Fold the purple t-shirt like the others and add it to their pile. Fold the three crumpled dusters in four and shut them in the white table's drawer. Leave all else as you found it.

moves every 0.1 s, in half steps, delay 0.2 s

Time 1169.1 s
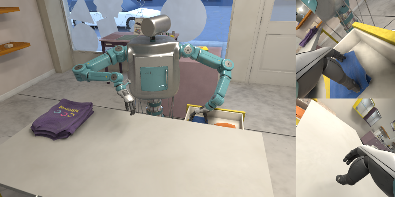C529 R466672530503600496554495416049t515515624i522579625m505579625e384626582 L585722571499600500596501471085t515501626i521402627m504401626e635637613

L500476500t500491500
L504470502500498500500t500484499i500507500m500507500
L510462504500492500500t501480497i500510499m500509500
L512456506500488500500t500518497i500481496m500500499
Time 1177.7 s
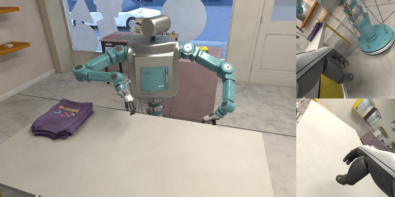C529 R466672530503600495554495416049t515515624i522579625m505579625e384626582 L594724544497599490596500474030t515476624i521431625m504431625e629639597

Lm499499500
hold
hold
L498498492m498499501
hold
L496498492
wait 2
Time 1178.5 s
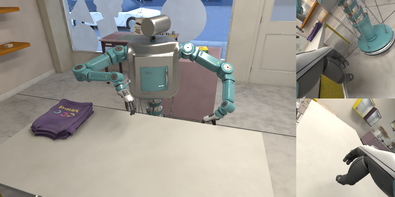C529 R466672530503600495554495416049t515515624i522579625m505579625e384626582 L594724544497599490596500473030t515476624i521431625m504431625e629639597

hold
R500498500t500497500i500503500m500503500 L502498506500498500500t500503500i500497500m498495500
R500494502m500502500 L507496520
R500492502t500495500i500505500m500505500 L511496530502498500500t500506500i500494500m498491500
R502492504t500498500i500502500m500502500 L513494534t500502500i500498500m501498500
R502494504t500495500i500504500m500505500 L509488532504500500500t500506500i500494500m502495500
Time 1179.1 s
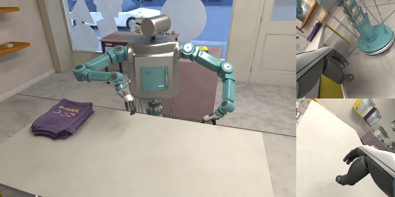C529 R466671531503600496554495416054t515513624i522581625m505581625e384626582 L595723546497599490596500473035t515478624i521428625m503427625e631637600

R502494504t500498500i500501500m500501500 L507480528504500498500t500502500i500498500m502500500
R502494504t500494500i500505500m500505500 L505476524504498498500t501507500i500493500m501495500
R502492504t500498500i500501500m500501500 L505474524t501502500i500498500m500499500
R502492504t500494500i499506500m500505500 L505472524504500500500t500507500i500494500m500494500
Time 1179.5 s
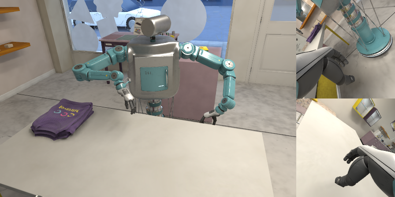C529 R467670531503600496554495416061t515509624i522585625m504585625e384625582 L597720553498600492597500474045t515482624i521424626m504423626e634633605

R500494504t500499500i499501500m500501500 L505472522504500500500t500502500i500499500m500499500
R500494504t500494500i500506500m500506500 L503472522t500507500i500494500m500494500
R502494504t500499500i500501500m500502500 L503472522502498500500t500502500i500498500m500499500
R502494504t500494500i500506500m500506500 L503472520504498500500t500507500i500493500m500493500
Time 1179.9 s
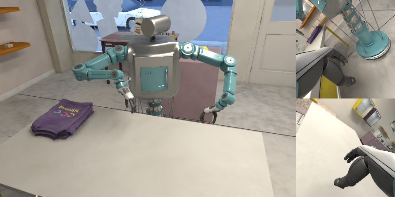C529 R467668532503600495554495416069t515505624i521589625m504589625e384625582 L598714558498600495597500475054t515488624i521419626m504419626e637628609

R502494504t500498500i500501500m500501500 L503472518t500502500i500498500m500498500
R502492502t500494500i500506500m500506500 L502468514502500500500t500507500i500493500m500493500
R502492504t500498500i500501500m500502500 L500464512502500500500t500503500i500498500m500498500
R500494504t500494500i500506500m500506500 L500462508t500508500i500493500m500493500
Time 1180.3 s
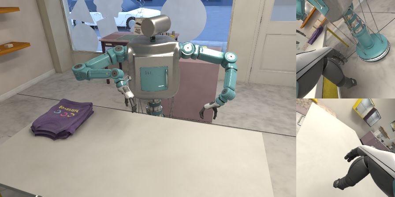C529 R467667533503600496554495416078t515500624i521593625m504593625e384624581 L599708562499600496597500476064t515493625i521413626m504413626e639623613

R500494504t501498500i500502500m500502500 L500462506502500500500t500503500i500497500m500497500
R502494502t501495500i500505500m500505500 L498460504504500498500t500507500i500492500m500492500
R502494502t500498500i500502500m500502500 L498460504t500503500i500497500m500496500
R502492504t500495500i500505500m500505500 L498462506t500508500i500492500m500492500
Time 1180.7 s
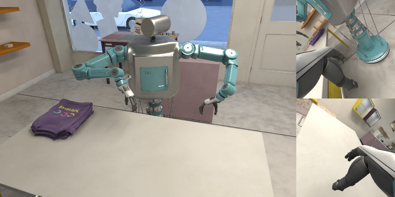C529 R467665534503600495554495416089t515495624i521599625m504598625e384624581 L599700564499600498597500476077t515499625i521407626m504408626e640619616

R502492504t500498500i500501500m500502500 L498462506502500500500t500504500i500497500m500496500
R502492504t500496499i500504499m500506500 L498460506t500507499i500493499m500492500
R502494504t500497499m500504500 L498464504502500500500t500506498i500495498m500493499
R500496502 L498478502i500493498
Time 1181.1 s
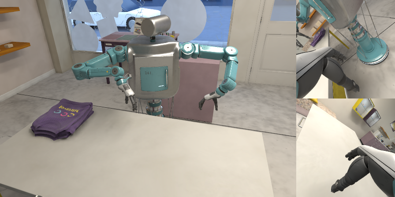C529 R468664535503600496554495416096t515490624i521602625m504602625e384623581 L598691565500600499597500476092t515507625i521400626m504400626e641615618

hold
L500498500m500499500
hold
hold
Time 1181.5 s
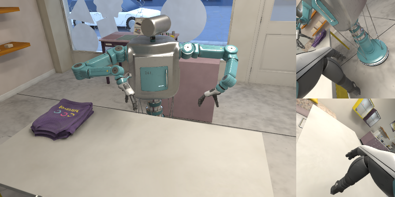C529 R468663535503600496554495416096t515488623i521606624m504606626e384623581 L598687566500600500597500476096t515512623i521395624m504394625e641614619

hold
hold
hold
hold
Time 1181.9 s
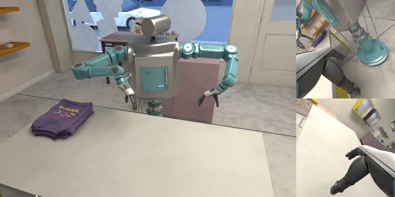C529 R468663535503600495554495416096t515488623i521606624m504606626e384623581 L598687566500600500597500476096t515512623i521394624m504393625e641614619

hold
hold
hold
hold
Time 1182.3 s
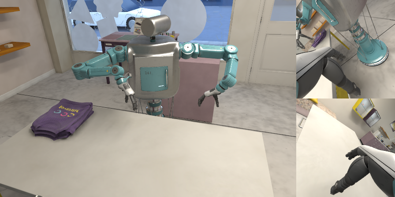C529 R468663535503600496554495416096t515488623i521606624m504606626e384623581 L598687566500600500597500476096t515512623i521394624m504393625e641614619

hold
hold
hold
hold
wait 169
done
